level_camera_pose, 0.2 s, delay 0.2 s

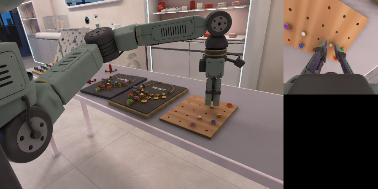R 220 297 592, 0 100 0, 31 0 95, 23. Base. Camera 346, -3 40 91, 100 9 0
R555574398500600500531500595023 B500500500

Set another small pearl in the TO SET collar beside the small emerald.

R555578398500600500532500595023
